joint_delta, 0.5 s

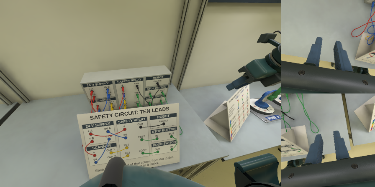R joints 104 101 -73 128 95 -93 27, 338 -417 362, 43 0 -90, 1 -100 0, 22. L joints 114 101 -82 127 94 -95 26, 339 423 366, 44 0 -90, -1 -100 0, 25. Torso joints 495. Base. Head -12 40. Camera 112 -18 583, 75 -16 -64, -21 -98 0

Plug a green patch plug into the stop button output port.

done
